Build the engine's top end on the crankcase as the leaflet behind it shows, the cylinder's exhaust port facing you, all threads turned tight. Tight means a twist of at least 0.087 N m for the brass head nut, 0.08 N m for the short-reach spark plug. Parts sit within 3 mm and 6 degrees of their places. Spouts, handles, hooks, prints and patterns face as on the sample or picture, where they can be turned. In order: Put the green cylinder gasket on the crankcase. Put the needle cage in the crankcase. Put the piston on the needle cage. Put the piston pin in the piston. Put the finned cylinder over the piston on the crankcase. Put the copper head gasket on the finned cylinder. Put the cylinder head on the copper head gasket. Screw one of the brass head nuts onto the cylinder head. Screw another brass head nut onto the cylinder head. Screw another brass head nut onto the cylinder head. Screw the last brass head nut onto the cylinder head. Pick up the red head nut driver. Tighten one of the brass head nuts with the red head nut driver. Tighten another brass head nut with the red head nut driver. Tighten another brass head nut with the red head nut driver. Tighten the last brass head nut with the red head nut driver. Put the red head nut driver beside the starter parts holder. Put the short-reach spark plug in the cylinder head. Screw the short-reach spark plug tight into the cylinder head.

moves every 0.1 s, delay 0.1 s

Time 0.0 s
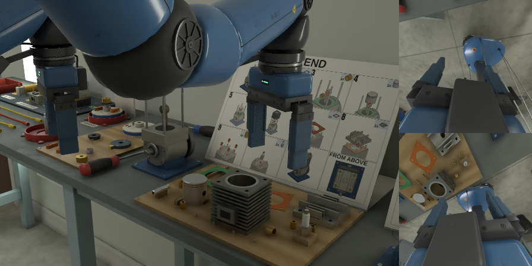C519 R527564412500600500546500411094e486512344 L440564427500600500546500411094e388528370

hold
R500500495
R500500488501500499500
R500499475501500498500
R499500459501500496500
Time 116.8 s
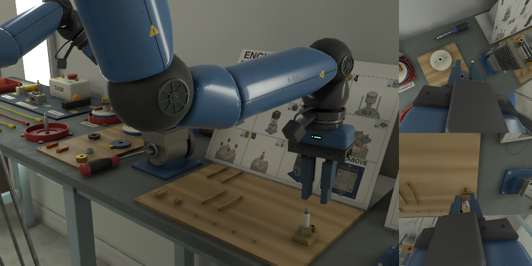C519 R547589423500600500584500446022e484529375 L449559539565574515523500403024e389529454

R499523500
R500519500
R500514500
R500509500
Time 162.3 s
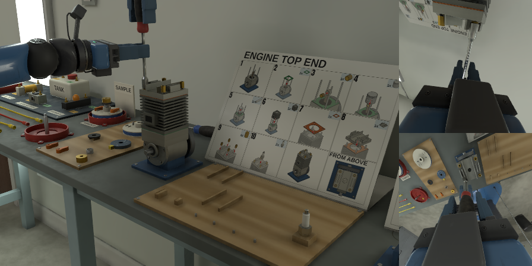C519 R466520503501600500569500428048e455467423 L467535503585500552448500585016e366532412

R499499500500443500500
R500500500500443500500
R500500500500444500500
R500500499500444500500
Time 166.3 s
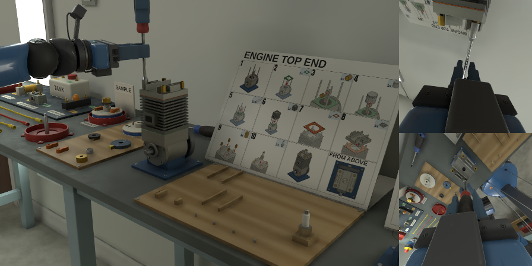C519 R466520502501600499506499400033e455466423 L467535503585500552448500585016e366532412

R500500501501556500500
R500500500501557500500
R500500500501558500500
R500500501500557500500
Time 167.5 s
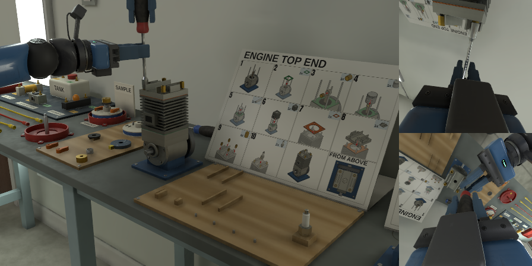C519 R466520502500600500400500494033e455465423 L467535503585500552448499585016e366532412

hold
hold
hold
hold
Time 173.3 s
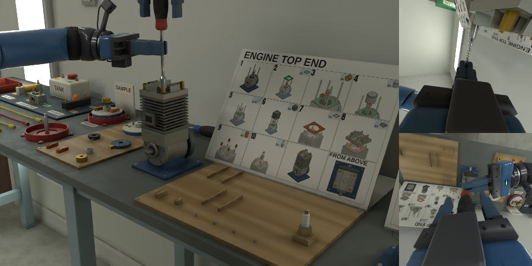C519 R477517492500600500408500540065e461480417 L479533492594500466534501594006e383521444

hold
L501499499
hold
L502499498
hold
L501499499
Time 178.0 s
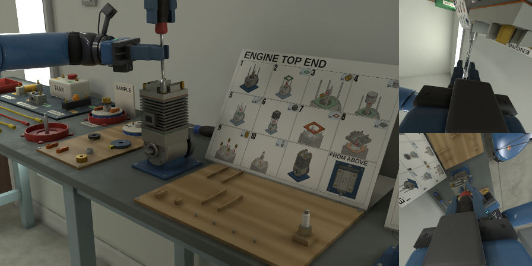C519 R477520492500600499420499440034e461480417 L479535491594500466534500594016e384520444

R500500500500550500514
R500500500500530500500
hold
hold
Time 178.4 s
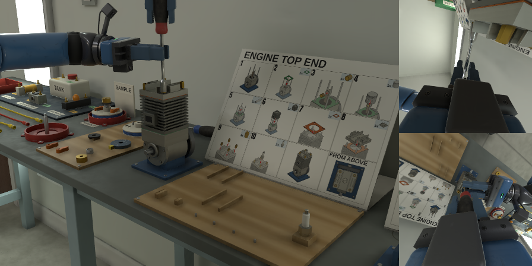C519 R477520492499600500400499504035e461481417 L479535491594500466534500594016e384520444

hold
hold
R500500500500495500500
R500500500500475500500
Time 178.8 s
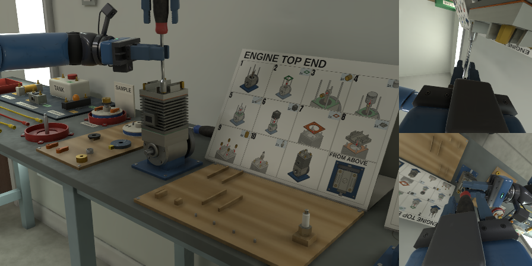C519 R477520492500600500400500503048e461481417 L479535491594500466534500594016e384520444

R500499500500455500500
R500499500500446500500
R499500499500445500500
R499500499500446500500
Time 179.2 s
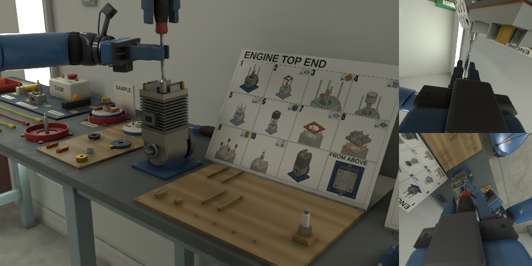C519 R477520492500600500420500440048e461480417 L479535491594500466534500594016e384520444

R500500500500445500500
R500499500500445500500
R500499499500445500500
R500500499500445500500
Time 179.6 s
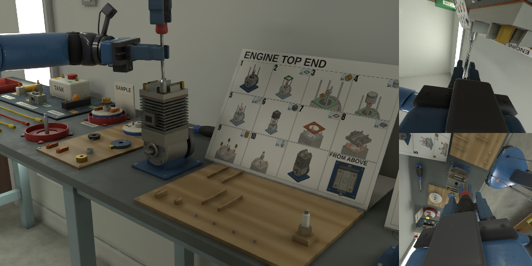C519 R477520492500600500491500400048e461480417 L479535491594500466534500594016e384520444

R500500500500445500500
R500500500500446500500
R500499500500446500500
R500499500500445500500
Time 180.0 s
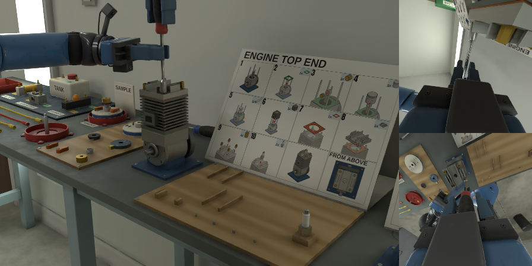C519 R477520492500600500568500426048e460481417 L479535491594500466534500594016e384520444

R500500500500450500460
R500500499500471500460
R500500499500491500460
hold
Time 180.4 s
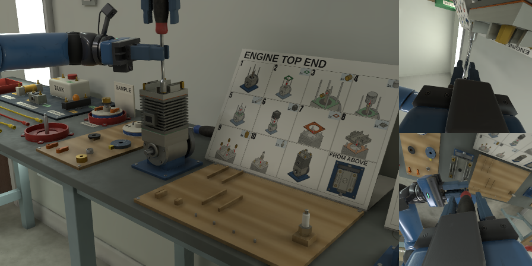C519 R477520492500600500597500475045e460481416 L479535491594500466534500594016e384520444

R499500500500500500462
hold
hold
hold
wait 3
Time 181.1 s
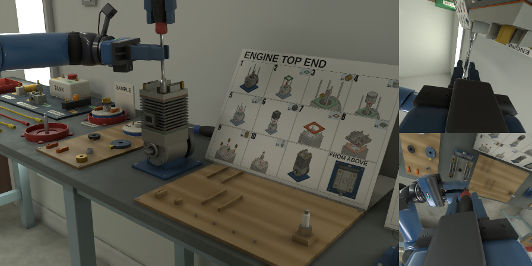C519 R477520492501600500597499475033e460481416 L479535491594500466534500594016e384520444

L499500500
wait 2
R500500500500504501500
R500500500500523501500
R500500499500544500500
R499500499500553500500
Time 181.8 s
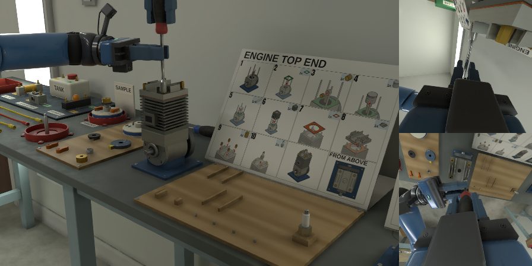C519 R477520492500600500592500461033e461481417 L479535491594500466534500594016e384520444

R500500500500554500500
R500500500500554500500
R500500500500555501500
R499500500500555501500
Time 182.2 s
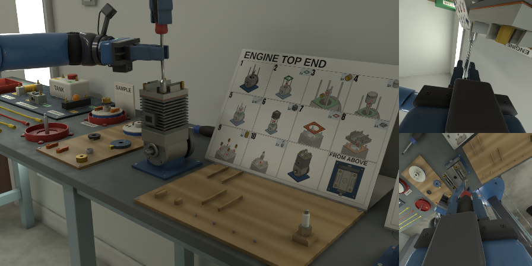C519 R477520492500600500534500406033e460481417 L479535491594500466534500594016e384520444

R499500500500555500500
R499500500500555500500
R499500500500555501500
R499500500500554501500
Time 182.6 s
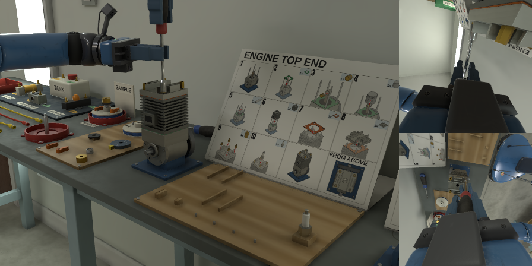C519 R477520492500600500453500412033e460481417 L479535491594500466534500594016e384520444

R499500500500554500500
R499500500501555500500
R500500499501551501515
R500500500501532501500
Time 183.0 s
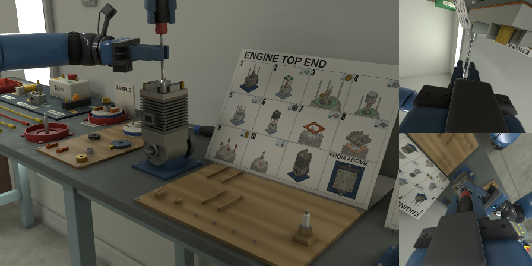C519 R477520492500600500403500476033e460481417 L479535491594500466534500594016e384520444

R499500500500511500500
hold
hold
hold
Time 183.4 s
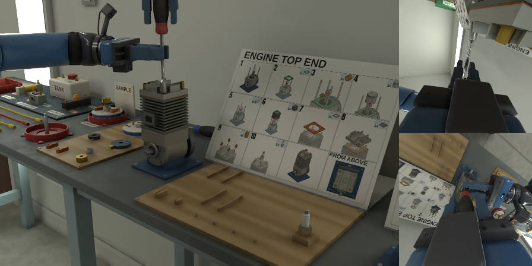C519 R477520492500600500400500504048e460481417 L479535491594500466534500594016e384520444

R501499500500496500500
R501499500500476500500
R500499500500454500500
R500500499500445501500
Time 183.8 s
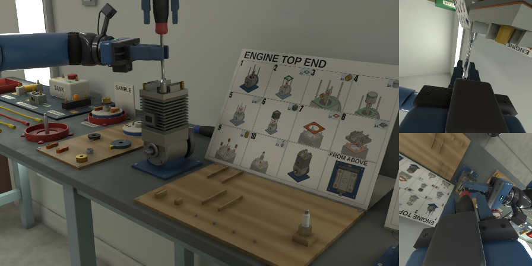C519 R477520492500600500400500496048e461481417 L479535491594500466534500594016e384520444

R499500499500443501500
R500500500500443500500
R500499500500443500500
R500499500500443500500
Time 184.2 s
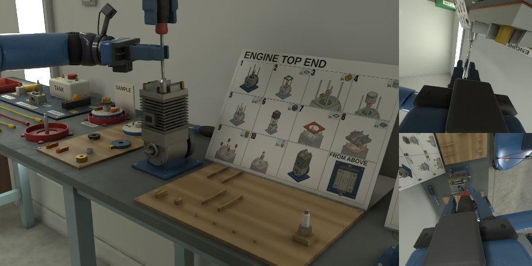C519 R477520492500600500444500417048e461481417 L479535491594500466534500594016e384520444

R500500500500443500500
R500500499500443500500
R500499499500443500500
R500500500500443500500
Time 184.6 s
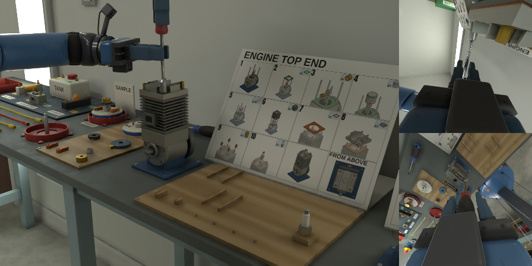C519 R477520492500600500527500404048e461481417 L479535491594500466534500594016e384520444

R499500500500443500500
R499499500500443500500
R500499500500443500500
R500500499500443500500
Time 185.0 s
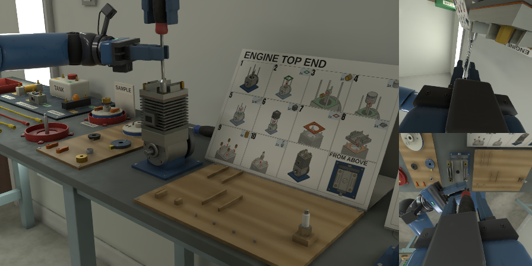C519 R477520492500600500591500459048e460481417 L479535491594500466534500594016e384520444

R500500499500443500500
R500500500500443500500
R500499500500443500500
R500499500500443500500
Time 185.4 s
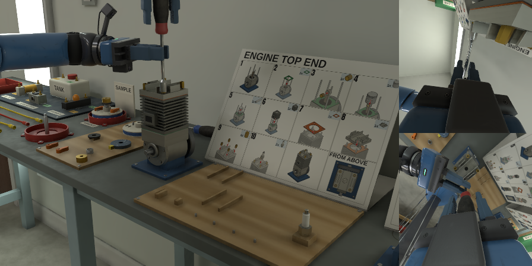C519 R477520492500600500590500543048e460481416 L479535491594500466534500594016e384520444

R500500500500443500500
R500500499500443500500
R500499499500443500500
R500500500500443500500
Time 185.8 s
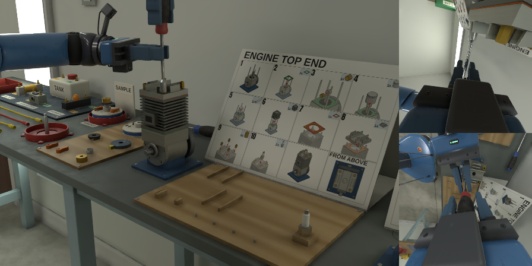C519 R477520492500600500525500597048e461481416 L479535491594500466534500594016e384520444

R500500500500443500500
R500499500500443500500
R500499500501447500460
R499500500501467500460
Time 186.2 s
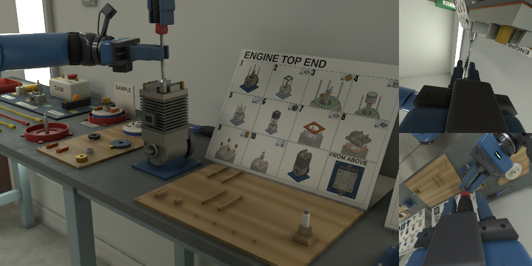C519 R477520492500600500442500581048e461481417 L479535491594500466534500594016e384520444

R500500499500488500460
R500499499500498500460
R500499500500501500469
hold
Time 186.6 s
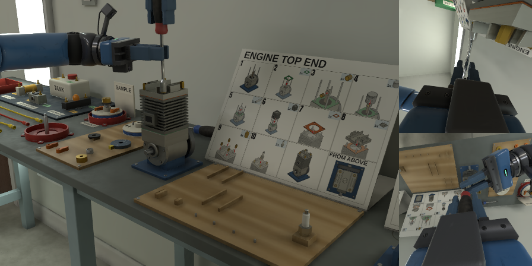C519 R477520492500600500420500560031e461481416 L479535491594500466534500594016e384520444

R500499500500504500500
R500499499500524500500
R500500499500546500500
R500500500500555500500
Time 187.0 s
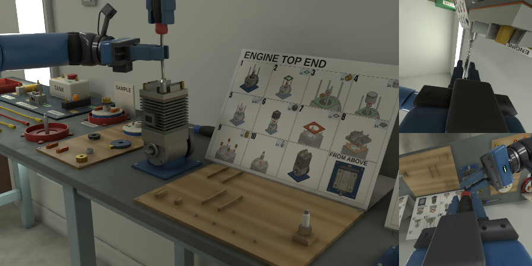C519 R477520492499600500431499573031e461481416 L479535491594500466534500594016e384520444

R500500500500557500500
R499500499500557500500
R499500499499557500500
R500500500499557500500
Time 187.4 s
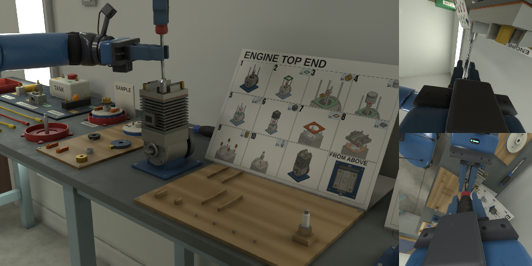C519 R477520492500600501510499600031e461481416 L479535491594500466534500594016e384520444

R500500499499557500500
R499500499500557500500
R499500499500557500500
R499500499500557501500
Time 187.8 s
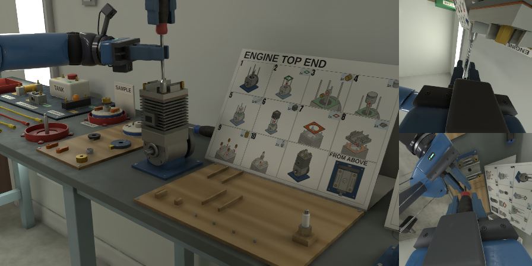C519 R477520492501600500582499557031e460481416 L479535491594500466534500594016e384520444

R500500500500557501500
R499500500500557501500
R499500500500557501500
R499500500500557501500
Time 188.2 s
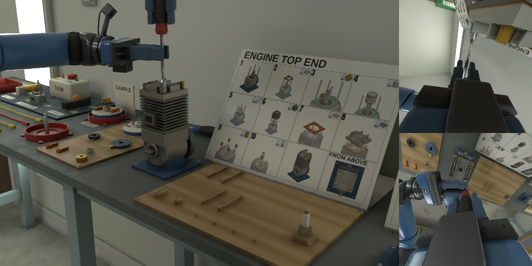C519 R477520492501600500596499473031e460481416 L479535491594500466534500594016e384520444

R499500500500557501500
R499500500500557501500
R499500500500557501500
R499500500501557500500
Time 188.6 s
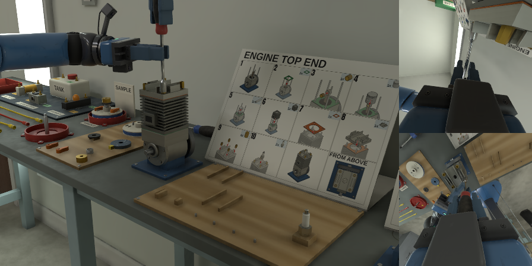C519 R477520492501600499551499414031e460481417 L479535491594500466534500594016e384520444

R499500500501557500500
R499500500501557500500
R500500500501557501500
R500500500501557501500
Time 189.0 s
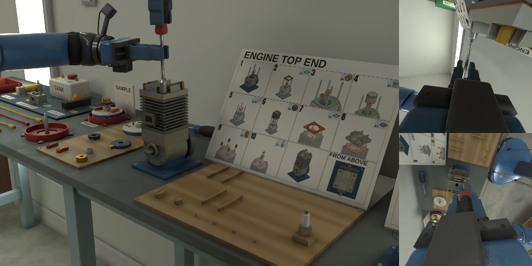C519 R477520492500600500457500410031e460481417 L479535491594500466534500594016e384520444

R500500501500557500500
R500500501500557500500
R500500500501553500500
R500500500501533500500
